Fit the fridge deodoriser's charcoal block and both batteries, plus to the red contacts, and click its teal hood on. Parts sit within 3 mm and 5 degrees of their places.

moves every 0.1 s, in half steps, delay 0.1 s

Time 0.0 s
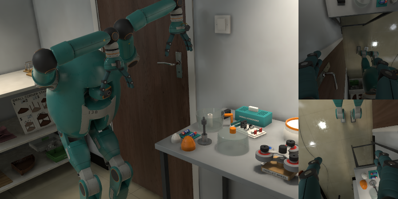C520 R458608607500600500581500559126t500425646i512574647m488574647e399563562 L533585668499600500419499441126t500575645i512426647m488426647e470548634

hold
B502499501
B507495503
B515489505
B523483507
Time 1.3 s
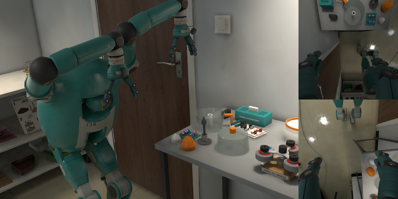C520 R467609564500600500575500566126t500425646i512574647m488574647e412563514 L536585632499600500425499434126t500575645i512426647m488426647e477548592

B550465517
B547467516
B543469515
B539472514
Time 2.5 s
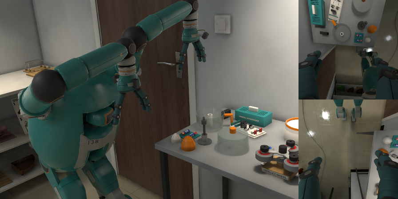C520 R478608528500600500569500572126t500425646i512574647m488574647e428563473 L542585602500600500431499428126t500575645i512426647m488426647e486548557

hold
hold
hold
hold
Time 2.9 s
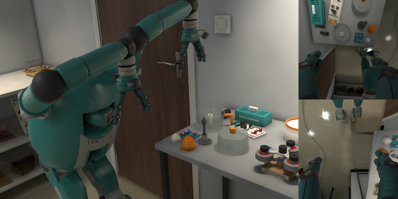C520 R478608528500600500569500572126t500425646i512574647m488574647e428563473 L542585601499600500431499428126t500575645i512426647m488426647e486548557

L515520508500484500500t500492500i500508500m500508500
L534542517500466500500t500488500i500512500m500512500
L551560524500450500500t500489500i500512500m500512500
L559572530500440500500t500491500i500511500m500511500e575546500
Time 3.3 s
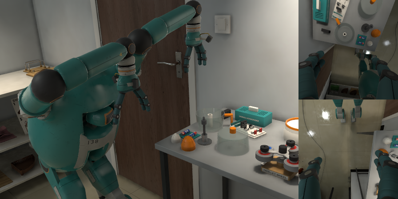C520 R478608528500600500569500572126t500425646i512574647m488574647e428563473 L548593605499600500449499414111t500565646i512437647m488437647e494553556

L564578533499434498500t500493500i500511500m500511500e579550505
L564578533499434498500t500494500i500511500m500511500e578554510
L562578533500434500500t500494500i500511500m500511500e575558513
L562580533500434500500t500494500i500511500m500511500e572560518
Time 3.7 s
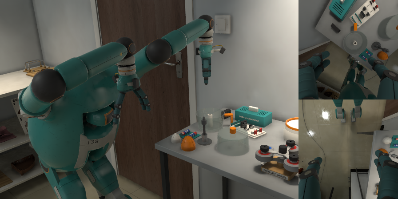C520 R478608528500600500569500572126t500425646i512574647m488574647e428563473 L561610612499600499496499400091t500557646i512449647m488449647e511565558

L564578533501434498500t500493500i500511500m500511500
L562578531501436498500t500492500i500511500m500511500
L557576529500440500500t500491500i500512500m500512500
L549566525500446500500t500491500i500512500m500512500
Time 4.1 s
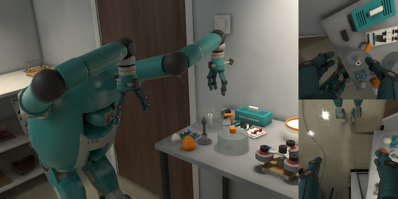C520 R478609528500600500569500572126t500425646i512574647m488574647e428563473 L575626619499600500542500409069t500548646i512462647m488462647e525578563

L535548519499460498500t500491500i500512500m500512500
L522532512499472498500t500491500i500505500m500505500
L510520505499484498500t500489500i500506500m500506500
L504510501502492499500t500488500i500504500m500504500
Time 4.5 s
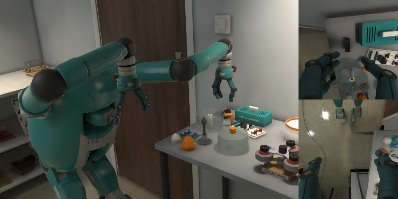C520 R478608528500600500569500572126t500425646i512574647m488574647e428563473 L580634622500600500561500421049t500537646i512471647m488471647e530584566

L502504499i500501500m500501500
L502502501500498500500t500490498i500510498m500510498
L501502502t500496500i500501500m500501500e501492502
Lt500489497i500509498m500509498
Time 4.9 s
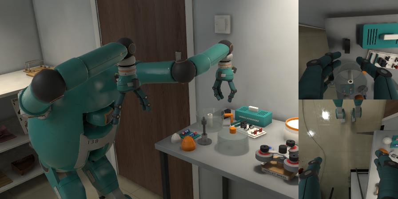C520 R478609528500600500569500572126t500425646i512574647m488574647e428563473 L581635622500600500563500422031t500526645i512478646m488478646e530584566

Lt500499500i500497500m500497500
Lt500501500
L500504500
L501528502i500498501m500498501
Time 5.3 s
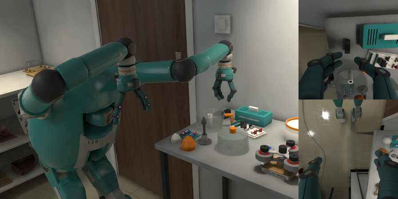C520 R478608528500600500569500572126t500425646i512574647m488574647e428563473 L581635622500600500563500422031t500525645i512476646m488476646e530584566

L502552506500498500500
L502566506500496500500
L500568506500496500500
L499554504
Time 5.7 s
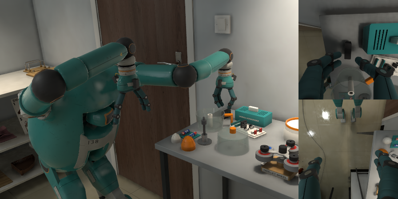C520 R478608528500600500569500572126t500425646i512574647m488574647e428563473 L581648623500600500565500424033t500526645i512476647m488476647e531592566

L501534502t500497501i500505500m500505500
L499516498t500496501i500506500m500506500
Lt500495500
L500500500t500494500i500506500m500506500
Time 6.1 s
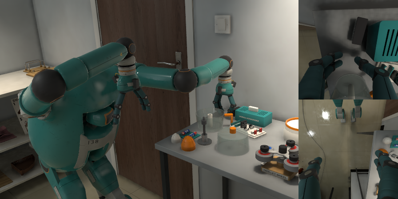C520 R478608528500600500569500572126t500425646i512574647m488574647e428563473 L581653623500600500565500424025t500522646i512480647m488480647e531595566

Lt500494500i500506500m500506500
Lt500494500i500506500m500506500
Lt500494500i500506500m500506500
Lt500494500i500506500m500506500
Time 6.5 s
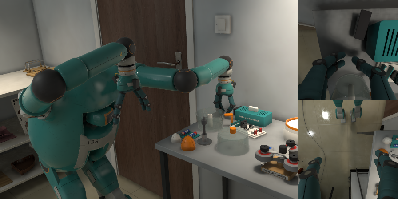C520 R478608528500600500569500572126t500425646i512574647m488574647e428563473 L581653623500600500565500424012t500515646i512487647m488487647e531595566

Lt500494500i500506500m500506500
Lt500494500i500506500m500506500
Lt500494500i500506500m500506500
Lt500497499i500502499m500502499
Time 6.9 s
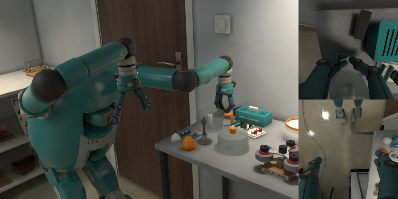C520 R478608528500600500569500572126t500425646i512574647m488574647e428563473 L581653623500600500565500424000t500508646i512493647m488493647e531595566

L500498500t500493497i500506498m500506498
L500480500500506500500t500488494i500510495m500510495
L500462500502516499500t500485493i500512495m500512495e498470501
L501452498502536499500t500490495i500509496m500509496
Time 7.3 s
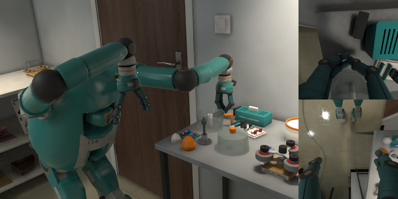C520 R478608528500600500569500572126t500425646i512574647m488574647e428563473 L581649623500600501561501421000t500504644i512497646m488497646e531592566

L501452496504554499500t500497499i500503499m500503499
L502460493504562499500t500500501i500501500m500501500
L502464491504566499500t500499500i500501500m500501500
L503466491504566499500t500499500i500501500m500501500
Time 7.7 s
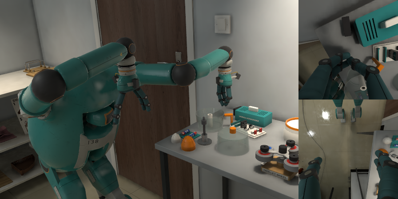C520 R478609528500600500569500572126t500425646i512574647m488574647e428563473 L581640622502600503521502402000t500505645i512497646m488497646e529587565

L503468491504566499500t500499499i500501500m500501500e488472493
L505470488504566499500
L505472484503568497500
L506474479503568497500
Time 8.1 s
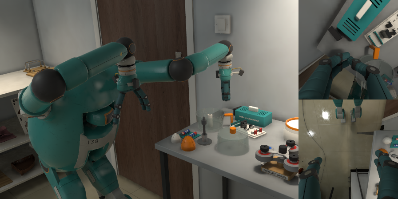C520 R478608528500600500569500572126t500425646i512574647m488574647e428563473 L582633619505600504472505404000t500505645i512496647m488496647e527581564

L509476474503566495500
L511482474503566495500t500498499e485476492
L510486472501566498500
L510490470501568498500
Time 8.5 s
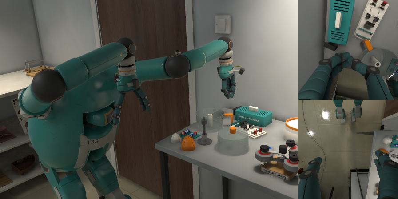C520 R478609528500600500569500572126t500425646i512574647m488574647e428563473 L584629614509600502430508429000t500505645i512496647m488496647e523577562

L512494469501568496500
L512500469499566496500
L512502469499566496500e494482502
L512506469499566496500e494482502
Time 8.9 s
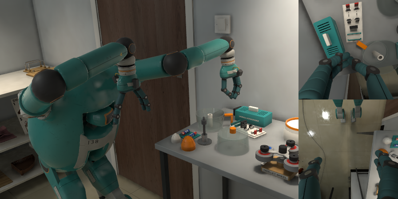C520 R478609528500600500569500572126t500425646i512574647m488574647e428563473 L587628607512599497405510471000t500505645i512496647m488496647e522574561

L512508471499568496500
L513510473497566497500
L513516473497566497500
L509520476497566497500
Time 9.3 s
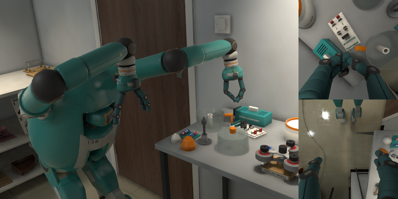C520 R478608528500600500569500572126t500425646i512574647m488574647e428563473 L590631600511599489403513520000t500505645i512496647m488496647e522573562

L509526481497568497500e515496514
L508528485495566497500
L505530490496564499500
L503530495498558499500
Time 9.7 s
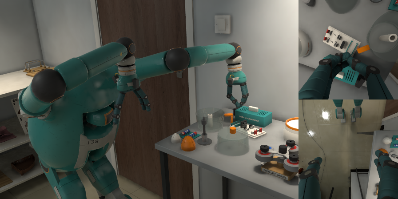C520 R478608528500600500569500572126t500425646i512574647m488574647e428563473 L591637597505598482424516563000t500505645i512496647m488496647e526573565

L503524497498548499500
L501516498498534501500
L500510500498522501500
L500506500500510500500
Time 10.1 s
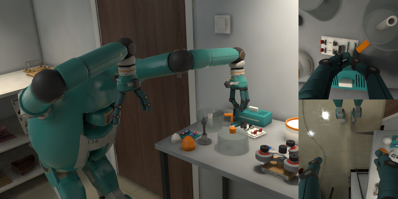C520 R478608528500600500569500572126t500425646i512574647m488574647e428563473 L591641596500598480444517581000t500505645i512496647m488496647e528575567

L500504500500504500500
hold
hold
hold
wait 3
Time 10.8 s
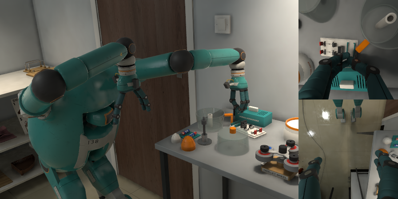C520 R478608528500600500569500572126t500425646i512574647m488574647e428563473 L591641596500598480445517582000t500505645i512496647m488496647e529575568

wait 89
L500488506508498500500t500501500i500499500m500499500e495492497
L500476513516494499500t500511501i500489500m500489500
L499466517523490501500t500522501i500479500m500479500
L498468528528488502500t500525500i500475500m500475500
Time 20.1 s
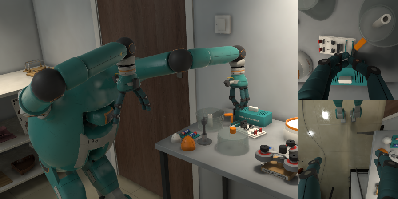C520 R478608528500600500569500572126t500425646i512574647m488574647e428563473 L591637599500599490442509581008t500514646i512489647m488489647e527575566

L495474554521488500500t500518500
L491486580511492501500
L489496593504494501500
L489500589500494500500e527492534
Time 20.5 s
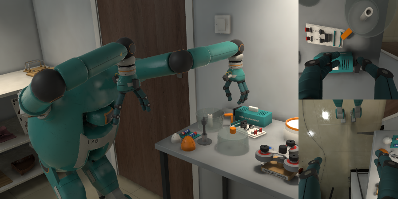C520 R478608528500600500569500572126t500425646i512574647m488574647e428563473 L589633614500600500437500577044t500531646i512470647m488470647e529575569

L492502569e523486533
L494502550500498500500e516490524
L497500530e510500514
L498498515502498499500e506502506
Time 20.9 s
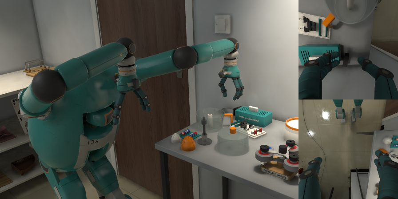C520 R478608528500600500569500572126t500425646i512574647m488574647e428563473 L588633626500600499435501576045t500532646i512470647m488470647e533573574

L498500509
hold
hold
hold
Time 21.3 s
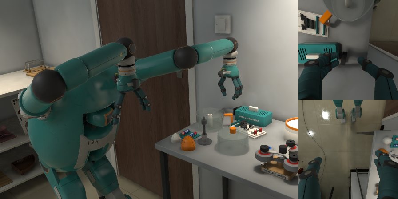C520 R478608528500600500569500572126t500425646i512574647m488574647e428563473 L588633627500600500434500576045t500532646i512470647m488470647e534573574

L488524508500496500500t500498500i500501500m500501500
L475550514498492501500t500494499i500504499m500504499
L475568514498492501500t500496500i500504500m500504500
L484574509500494500500t500496499i500503499m500503499
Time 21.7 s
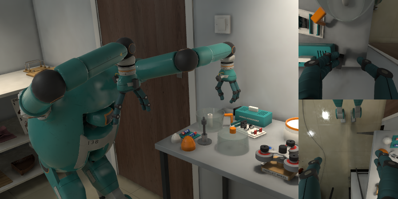C520 R478608528500600500569500572126t500425646i512574647m488574647e428563473 L584642629500600499431501573039t500528645i512472646m488472646e534577573

L496570499t500491498i500507499m500507499
L505556490t500498500i500501500m500501500e503524497
L513530481t500493498i500505499m500505499e502510499
L518510476t500503501i500499501m500499501e499508496
